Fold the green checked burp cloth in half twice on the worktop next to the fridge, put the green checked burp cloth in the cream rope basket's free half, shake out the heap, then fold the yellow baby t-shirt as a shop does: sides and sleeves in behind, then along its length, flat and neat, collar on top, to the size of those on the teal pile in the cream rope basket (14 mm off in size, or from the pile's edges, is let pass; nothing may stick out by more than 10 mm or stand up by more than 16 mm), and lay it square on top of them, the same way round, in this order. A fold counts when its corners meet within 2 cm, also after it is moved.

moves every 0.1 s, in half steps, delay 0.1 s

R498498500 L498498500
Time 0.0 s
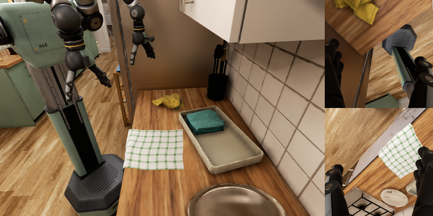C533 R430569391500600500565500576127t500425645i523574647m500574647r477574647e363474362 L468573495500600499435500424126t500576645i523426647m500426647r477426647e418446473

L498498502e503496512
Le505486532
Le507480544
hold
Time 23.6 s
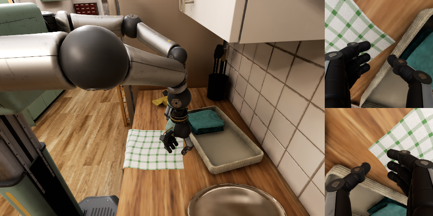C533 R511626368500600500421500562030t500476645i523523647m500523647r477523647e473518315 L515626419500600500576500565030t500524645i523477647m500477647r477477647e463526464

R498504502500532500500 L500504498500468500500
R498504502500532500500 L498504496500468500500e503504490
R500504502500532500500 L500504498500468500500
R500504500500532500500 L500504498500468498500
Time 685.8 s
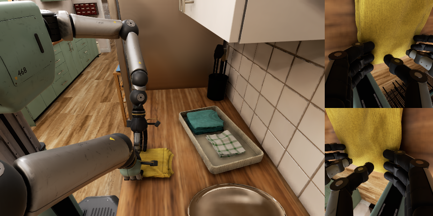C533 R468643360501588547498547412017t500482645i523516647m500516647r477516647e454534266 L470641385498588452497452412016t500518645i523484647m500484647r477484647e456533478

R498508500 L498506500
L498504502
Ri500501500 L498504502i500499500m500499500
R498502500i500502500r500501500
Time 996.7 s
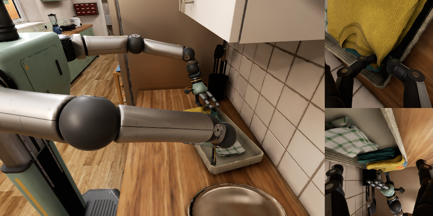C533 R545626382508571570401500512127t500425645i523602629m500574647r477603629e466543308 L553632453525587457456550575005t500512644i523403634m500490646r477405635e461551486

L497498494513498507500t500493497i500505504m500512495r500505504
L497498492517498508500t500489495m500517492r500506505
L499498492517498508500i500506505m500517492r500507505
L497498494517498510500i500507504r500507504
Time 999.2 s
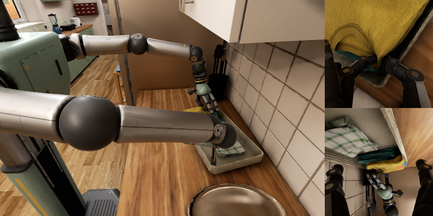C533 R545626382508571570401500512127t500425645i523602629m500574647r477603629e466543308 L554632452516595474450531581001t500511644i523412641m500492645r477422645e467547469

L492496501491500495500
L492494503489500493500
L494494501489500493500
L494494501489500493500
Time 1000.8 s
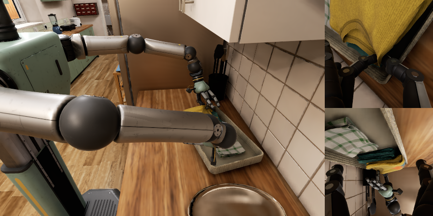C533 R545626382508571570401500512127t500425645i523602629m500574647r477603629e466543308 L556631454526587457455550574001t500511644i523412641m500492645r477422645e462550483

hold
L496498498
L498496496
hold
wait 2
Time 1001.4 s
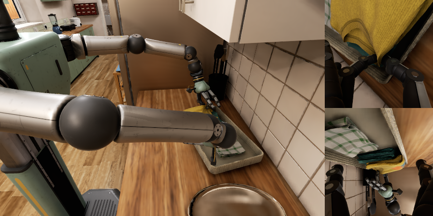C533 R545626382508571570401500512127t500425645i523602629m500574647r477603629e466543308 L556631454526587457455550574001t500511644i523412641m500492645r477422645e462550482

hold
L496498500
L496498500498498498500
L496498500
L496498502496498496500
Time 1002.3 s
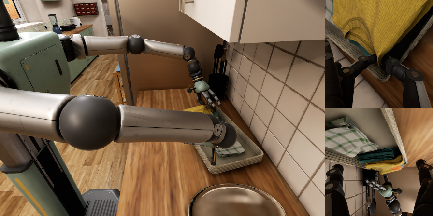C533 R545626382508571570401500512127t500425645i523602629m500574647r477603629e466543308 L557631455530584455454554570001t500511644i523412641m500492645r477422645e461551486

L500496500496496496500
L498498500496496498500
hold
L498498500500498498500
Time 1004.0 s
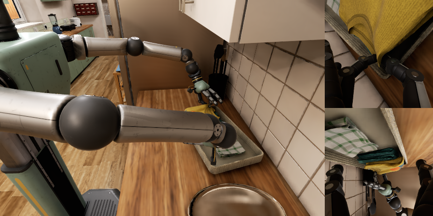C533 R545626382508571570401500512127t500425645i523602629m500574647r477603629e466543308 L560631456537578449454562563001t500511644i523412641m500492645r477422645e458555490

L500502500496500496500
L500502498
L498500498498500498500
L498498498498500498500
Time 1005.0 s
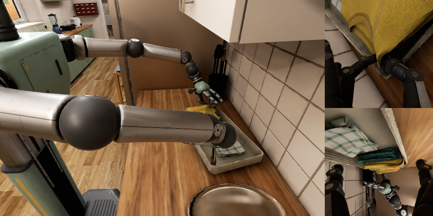C533 R545626382508571570401500512127t500425645i523602629m500574647r477603629e466543308 L562631457539574446456567560001t500511644i523412641m500492645r477422645e458557490

L497492494t500503500i500486490m500497500r500486492
L497492494t500504501i500486489m500496501r500482489
L498494496t500508501i500491493m500491501r500484489
L497494494t500504501i500494495m500495501r500489491
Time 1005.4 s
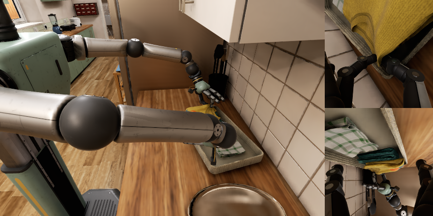C533 R545626382508571570401500512127t500425645i523602629m500574647r477603629e466543308 L562630456539574446456567560005t500512644i523403634m500490646r477409638e458557489

L497494494t500505501m500494501
L497492494t500502500m500498500
Lt500505500m500496500r500496496
L496494496t500501500m500499500r500496496
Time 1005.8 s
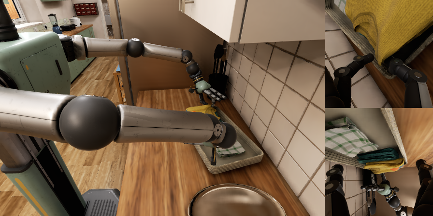C533 R545626382508571570401500512127t500425645i523602629m500574647r477603629e466543308 L563630455539574446456567560016t500518645i523398630m500483647r477401633e459556489

L496492498t500504500m500496500r500496496
L496492500t500502500m500499500
L496494502t500505500m500495500
L496494502t500501500m500499500
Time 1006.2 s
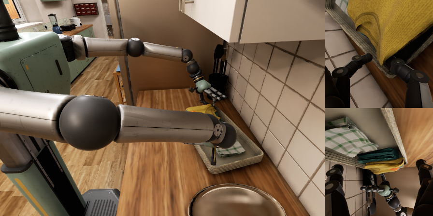C533 R545626382508571570401500512127t500425645i523602629m500574647r477603629e466543308 L563629455539574446456567560022t500521645i523398630m500481647r477402633e459556488

L494492503t500504500m500496500r500496496
L494492503t500501500m500499500
L494492505t500505500m500496500
L494492505t500501500m500499500
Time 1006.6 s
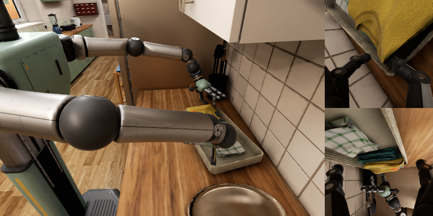C533 R545626382508571570401500512127t500425645i523602629m500574647r477603629e466543308 L563628456539574446456567560028t500524645i523398630m500478647r477402633e459555489

L493490507t500504500m500496500r500496496
L489488511t500501500m500499500
L487486513t500504500m500496500
L485484514t500506500m500495500
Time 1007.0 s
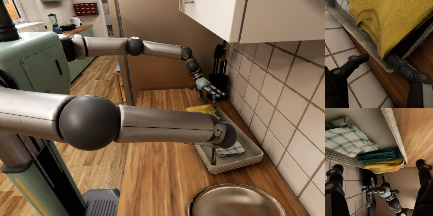C533 R545626382508571570401500512127t500425645i523602629m500574647r477603629e466543308 L562626458539574446456567560034t500527645i523398630m500475647r477402634e458554490

L485482512r500496496
L483480508
L481478506
L480478504
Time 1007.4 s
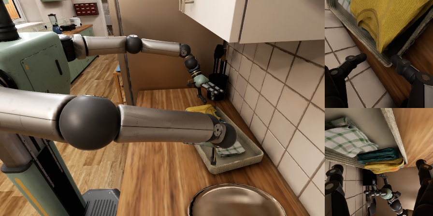C533 R545626382508571570401500512127t500425645i523602629m500574647r477603629e466543308 L560623461539574446456567560044t500532645i523398630m500470647r477403634e455553495

L486486503
Lr500496497
hold
hold
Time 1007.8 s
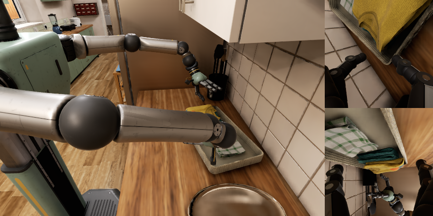C533 R545626382508571570401500512127t500425645i523602629m500574647r477603629e466543308 L558620463539574446456567560045t500532645i523398630m500470647r477403634e453552498

Lr500496496
hold
L498496496r500496497
hold
hold
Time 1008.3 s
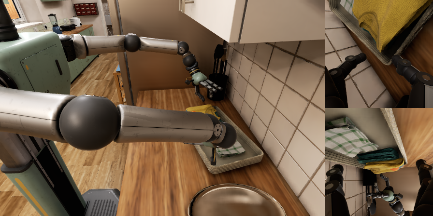C533 R545626382508571570401500512127t500425645i523602629m500574647r477603629e466543308 L558620462539574446456567560045t500532645i523398630m500470647r477401632e454552498

Lr500499499
hold
Lt500499500
R498498496 L494496499502500498500
R497498492 L492494497506502497500
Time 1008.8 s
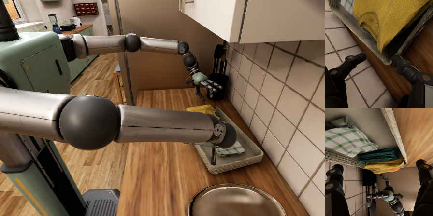C533 R545626382508571570401500512127t500425645i523602629m500574647r477603629e466543308 L558620462539574446456567560045t500532645i523398630m500470647r477397629e454551498

R499498488 L487490493510504495500
R498498486 L487486489513506493500
R500498480 L483484488519506490500
R500498478 L480484484521508490500
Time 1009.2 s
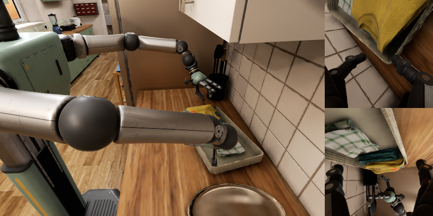C533 R546626380508571570401500512127t500425645i523602629m500574647r477603629e466543308 L557619461541576449460565565044t500532645i523398630m500470647r477398629e451550501

R501498474 L480482484523508489500
R503498474 L482482482525510487500
R503498474 L482484482527510487500e498478504
R501498474 L484486482527510487500e502474502
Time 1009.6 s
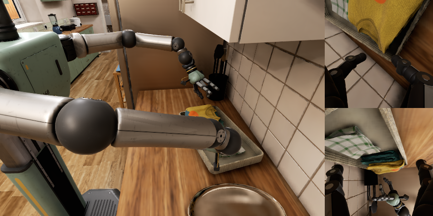C533 R547626375508571570401500512127t500425645i523602629m500574647r477603629e465543306 L553615459545580460470555578044t500532645i523398630m500470647r477398629e448547505

R501498474 L486486481527514489500e507476493
R501498474 L486488481527516493500e514482482
R503496474 L488486479528516495500
R503498474 L488488479528518497500
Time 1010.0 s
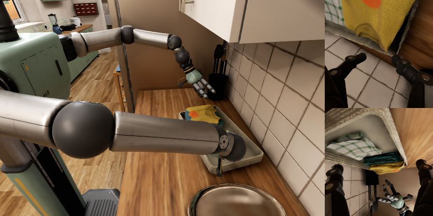C533 R548626370508571570401500512127t500425645i523602629m500574647r477603629e465544305 L551613455548583473482540590044t500532645i523398630m500470647r477398629e448542505

R501498476 L488488479528518497500
R500498478 L488486479528516495500
R500498482 L486490479528518495500
R498498486 L488490479528518495500
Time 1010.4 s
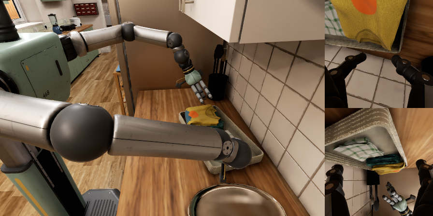C533 R549626364508571570401500512127t500425645i523602629m500574647r477603629e465544303 L549611451548586485495520598044t500532645i523398630m500470647r477398629e451537501

R499498490 L490492479528518495500
L492490479528518495500
R498498498 L492494479530518495500
L494496481528516495500
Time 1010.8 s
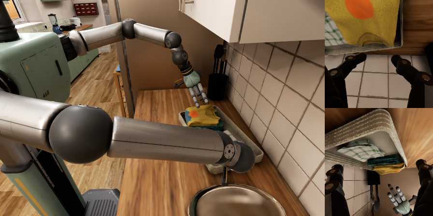C533 R549626362508571570401500512127t500425645i523602629m500574647r477603629e464545303 L547609447550587496509500600044t500532645i523398630m500470647r477398629e454533496

L496496480528520497500
L496498482526522499500
L498498482524524499500
L498498484524526501500
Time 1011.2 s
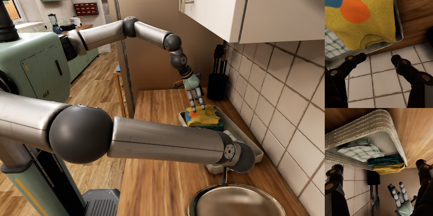C533 R549627362508571570401500512127t500425645i523602629m500574647r477603629e464545303 L547609443552585506523479595044t500532645i523398630m500470647r477398629e458530489

L498500484525528503500e514482462
L498500482525528503500e514486462
L500500482525528503500e514492462
L500502484525528503500
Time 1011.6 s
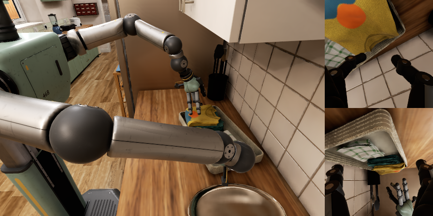C533 R549626362508571570401500512127t500425645i523602629m500574647r477603629e464544303 L547609439553584511542463583044t500532645i523398630m500470647r477398629e460527483

L500502484522528502500
L500502484522528502500
L500502486525528503500
L500500484525528503500
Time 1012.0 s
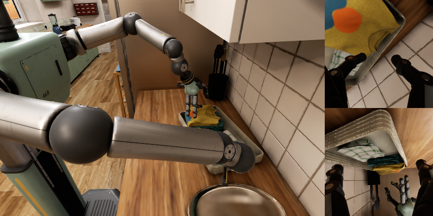C533 R549627362508571570401500512127t500425645i523602629m500574647r477603629e464545303 L548610435554583515559450564044t500532645i523398630m500470647r477398629e462525476

L500502484525526503500
L500504486524526501500
L500504486524528501500
L500504486525528503500
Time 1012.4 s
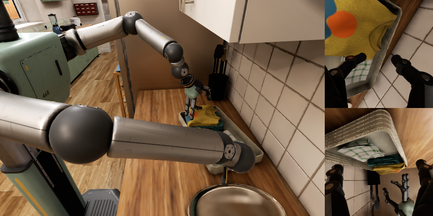C533 R549626362508571570401500512127t500425645i523602629m500574647r477603629e464545303 L548611432555581519571442540044t500532645i523398630m500470647r477398629e464524470

L501502488523528504500
L501502488523528504500
L501504488525528503500
L501504488525528503500
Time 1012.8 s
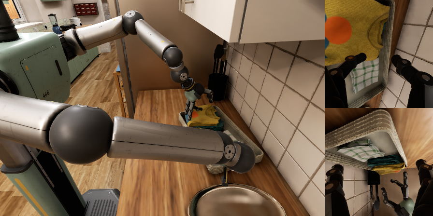C533 R549626362508571570401500512127t500425645i523602629m500574647r477603629e464545303 L549612429558579522578439513044t500532645i523398630m500470647r477398629e465523464

L501502490525528505500e506508477
L501502492525526507500e506514479
L501506492525526509500e507512469
L503506490525526509500e506508463
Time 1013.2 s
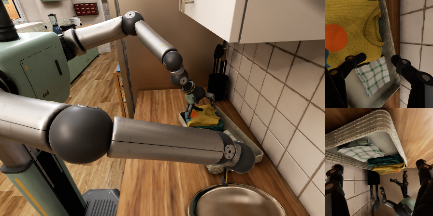C533 R549626362508571570401500512127t500425645i523602629m500574647r477603629e464544303 L550613427559577525581443485044t500532645i523398630m500470647r477398629e466523460

L503504490525526509500e507516471
L503506490525526511500e507522473
L501506494525526511500
L503504492525526511500e505518469
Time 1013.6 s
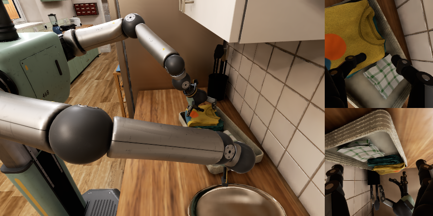C533 R549626362508571570401500512127t500425645i523602629m500574647r477603629e464544303 L551615424558576528579455459044t500532645i523398630m500470647r477398629e467525454

L503506492525526509500e507526473
L503508492525526509500
L505508493525524509500
L505508493525526511500e503520470
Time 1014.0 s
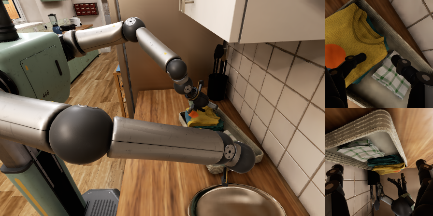C533 R549626362508571570401500512127t500425645i523602629m500574647r477603629e464544303 L552616422558575532572471436044t500532645i523398630m500470647r477398629e467528449

L503508494525526511500e503526475
L503508494525526509500e503522472
L506510495525526509500e501520472
L505510493525526509500e503528474
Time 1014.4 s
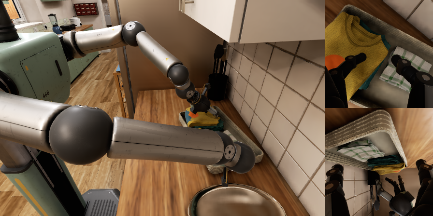C533 R549627362508571570401500512127t500425645i523602629m500574647r477603629e464545303 L554619421558573535559491420044t500532645i523398630m500470647r477398629e468531443

L506510495525524509500e501528474
L506510495527526509500e501530476
L506508495527526511500e498528478
L504512498525526511500e500528482
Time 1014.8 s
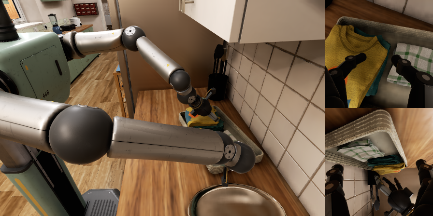C533 R549626362508571570401500512127t500425645i523602629m500574647r477603629e464544303 L556621419560570538542513410044t500532645i523398630m500470647r477398629e468535438

L506510497523524510500e498528486
L504508498521522508500e499524488
L502508500519520508500e501522488
L502506500515516506500e501522492
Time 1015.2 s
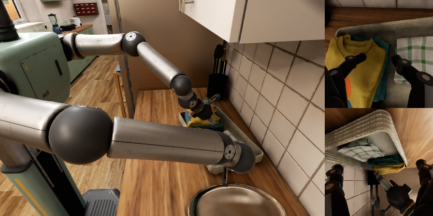C533 R549626362508571570401500512127t500425645i523602629m500574647r477603629e464544303 L558624418561568540524532408044t500532645i523398630m500470647r477398629e468540436

L500504500510510503500
L500500502506506501500
L498498502
hold
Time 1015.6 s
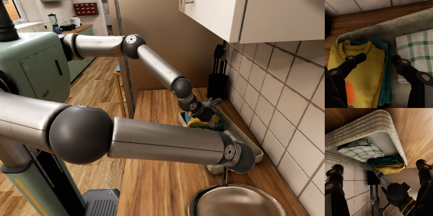C533 R549627362508571570401500512127t500425645i523602629m500574647r477603629e464544303 L559625418562567540515541410044t500532645i523398630m500470647r477398629e468542435

hold
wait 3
R496498504 L497498506
hold
hold
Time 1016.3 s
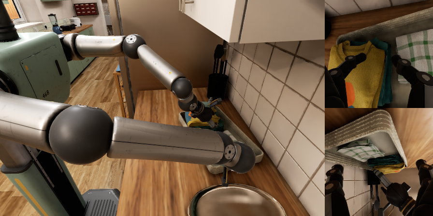C533 R549627362508571570401500512127t500425645i523602629m500574647r477603629e465544303 L559625418563567540515541410044t500532645i523398630m500470647r477398629e468542435

hold
L496506502504502500500t500499500m500501500
L496512502508504499500t500496499i500501500m500506499r500501501e499526490
L496514502510504499500t500498500i500500499m500502500r500500499e498530486
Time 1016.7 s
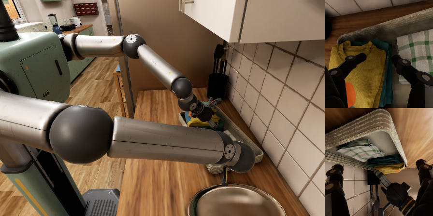C533 R549627362508571570401500512127t500425645i523602629m500574647r477603629e465545303 L559625418563567540514541410044t500532645i523398630m500470647r477398629e468542435

L496514504510504499500t500496500i500499499m500504500r500500499e496532484
Re503506510 L496514500510504499500t500496499i500499500m500504499r500500499e496532484
L496512502510504501500t500499500i500499500m500501500r500499499e497528488
L496510504508502499500r500499500
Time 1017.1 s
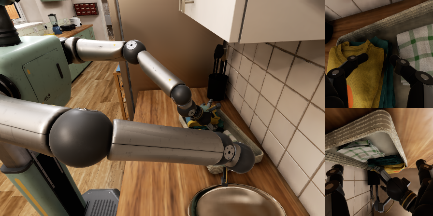C533 R549627362508571570401500512127t500425645i523602629m500574647r477603629e464545303 L559629418564563544511549413036t500528645i523397629m500474646r477398629e467548433

L495514507506502499500t500497499i500501501m500505499r500500501
L496508504506502499500t500499500i500500499m500501500r500500501
R496496500 L496506504506502499500t500496500m500504500
L494506505506502499500t500496501e498522498
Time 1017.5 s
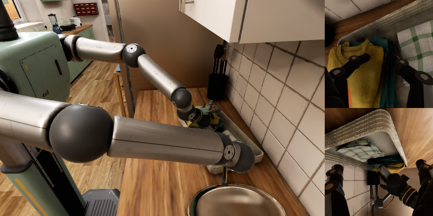C533 R549627362508571570401500512127t500425645i523602629m500574647r477603629e465544303 L559631419565560546510553416031t500526644i523398629m500477646r477397629e467551431

L495504507504502500500i500498498m500504500e498524504
L495504509t500496500e500510504
L497500506496500500500t500497499i500497497m500505499e500504504
L496498504492498501500t500498500i500496497m500500501
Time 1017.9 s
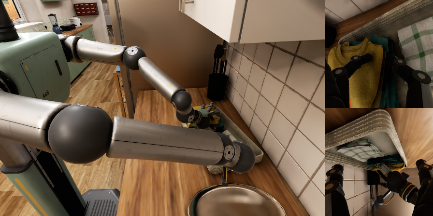C533 R549626362508571570401500512127t500425645i523602629m500574647r477603629e464544303 L558633420566559547509556418025t500523645i523401632m500480646r477398630e467553432

L496498504492498499500t500496500m500503501
L497498506492498499500t500497499i500497497m500503499
L497498506492498501500t500492498i500501501m500512496r500502502
L497498506490498501500t500488496i500506505m500517493r500505504
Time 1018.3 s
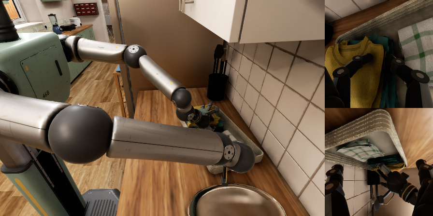C533 R549626362508571570401500512127t500425645i523602629m500574647r477603629e464544303 L558633420565561545510551415019t500520645i523398630m500483647r477398630e467552436

L497498506490500501500t500492497m500511496r500508506
L497496506488500501500t500497499i500506505m500501500r500507506
L497496506488500501500t500498500i500506505m500500501r500506505
L495498507488500501500i500506504r500507504
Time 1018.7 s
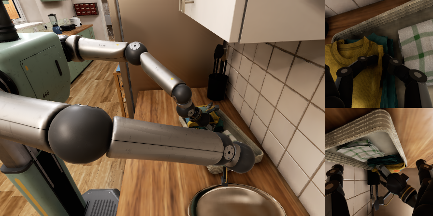C533 R549626362508571570401500512127t500425645i523602629m500574647r477603629e464544303 L559633421564565540510545411004t500514643i523404635m500492643r477405636e468550440

L495498507488500501500i500504503r500503502
Lm500502500r500501500
Lt500497500i500502501r500496497
Li500500499
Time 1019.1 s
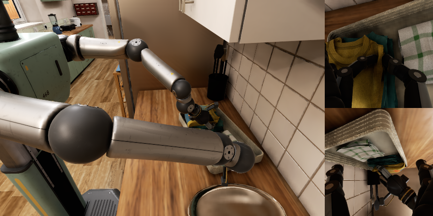C533 R549626362508571570401500512127t500425645i523602629m500574647r477603629e464544303 L558633422564568535510538408005t500514644i523408638m500492644r477413641e469548446

Li500499500m500503499
Lt500496499i500503502m500504499
Li500507504r500496497
L498496504i500505503
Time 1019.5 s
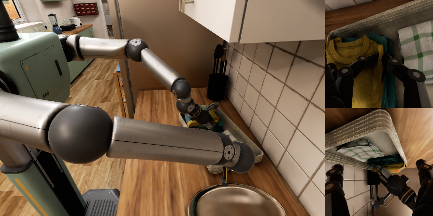C533 R549627362508571570401500512127t500425645i523602629m500574647r477603629e464544303 L558633421564568535510538408004t500513644i523409639m500492644r477413641e469548446

hold
L496496504i500502501
L496496502
hold
